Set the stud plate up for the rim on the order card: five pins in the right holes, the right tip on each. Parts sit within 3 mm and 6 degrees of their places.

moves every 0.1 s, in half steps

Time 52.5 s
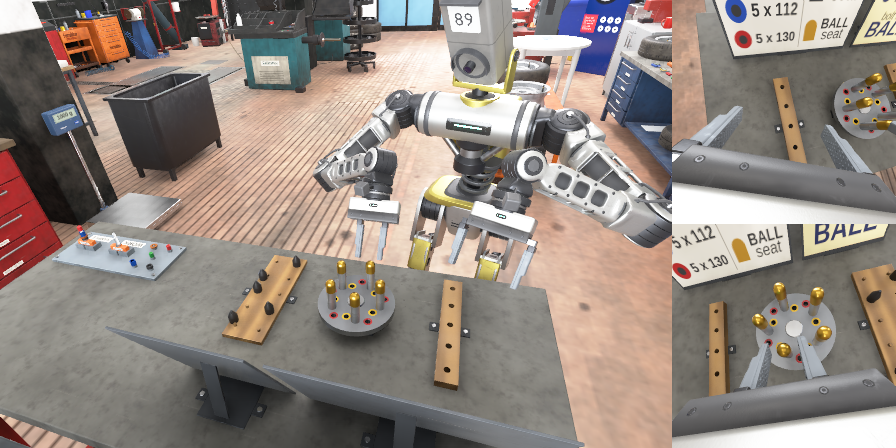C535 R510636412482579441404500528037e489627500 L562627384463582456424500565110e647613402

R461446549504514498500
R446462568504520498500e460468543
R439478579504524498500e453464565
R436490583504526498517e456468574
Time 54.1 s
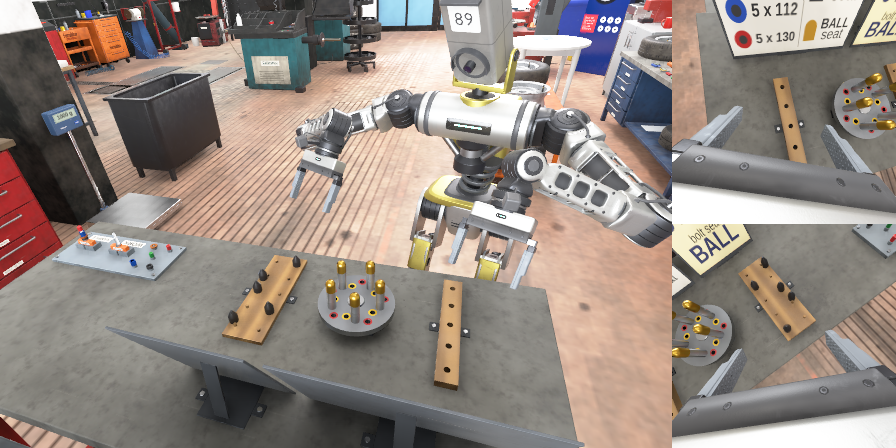C535 R475627458461582458427500568110e474613543 L562627384463582456424500565110e647613402

hold
hold
hold
hold
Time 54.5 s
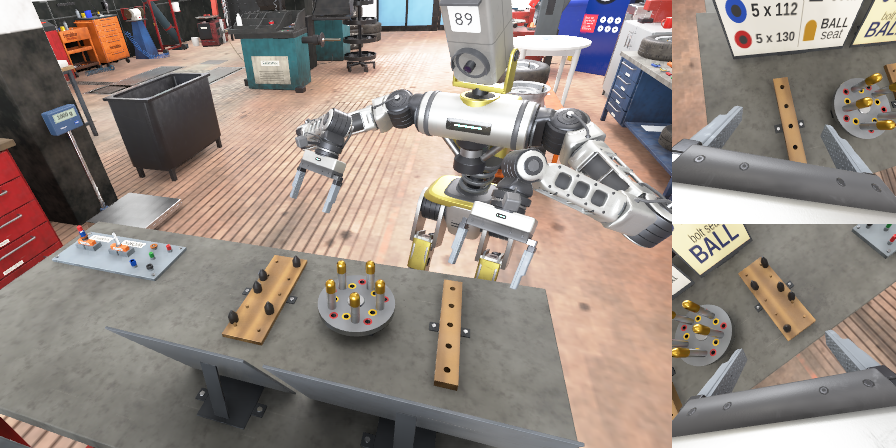C535 R475627458461582458427500568110e474613543 L562627384463582456424500565110e647613402

done
